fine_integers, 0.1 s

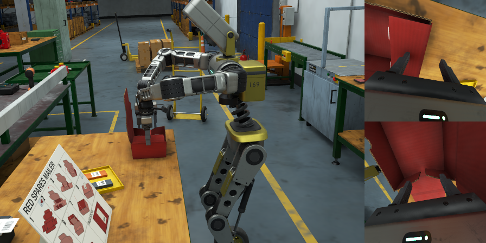R 430 -128 888, 0 0 -100, 100 1 0, 72. L 424 95 898, 0 -1 -100, 1 100 -1, 76. Base. Camera 391 1756 1514, -7 -95 -31, -100 9 -3
42954,-12798,88792,22080,22344,36,7191,42413,9484,89750,-108,-31410,94,7586,0,0,0

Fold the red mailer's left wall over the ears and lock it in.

42959,-12997,87992,22108,22352,-16,7206,42413,8277,89250,-94,-31421,18,7639,-7,5,2
